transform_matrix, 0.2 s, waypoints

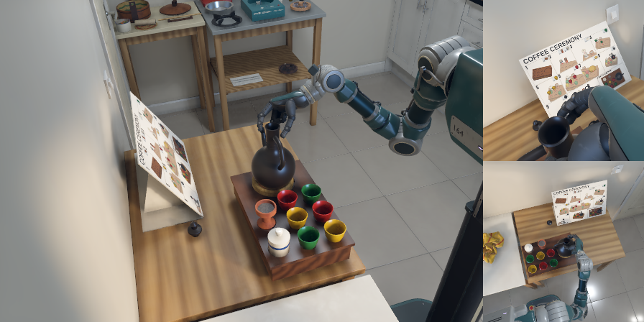R 441 -347 1127, 57 55 -61, 70 -72 0, 53, tips 15 12 124, 24 80 126, 6 79 126, -10 42 58, -22 41 52. Base. Camera 775 615 1836, -19 -76 -63, -96 28 -6
matrix: 0.439 0.697 0.568 0.441 0.427 -0.718 0.551 -0.347 0.791 0.001 -0.612 1.127; gripper: 0.053; thumb: 0.015 0.012 0.124; index: 0.024 0.080 0.126; middle: 0.006 0.079 0.126; ring: -0.010 0.042 0.058; little: -0.022 0.041 0.052
base: 0.000 0.000 0.000

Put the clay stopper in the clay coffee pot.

matrix: 0.448 0.691 0.567 0.435 0.422 -0.723 0.547 -0.353 0.788 -0.006 -0.615 1.160; gripper: 0.071; thumb: 0.015 0.003 0.124; index: 0.024 0.089 0.126; middle: 0.006 0.090 0.126; ring: -0.010 0.041 0.062; little: -0.021 0.040 0.058
base: 0.000 -0.001 0.000
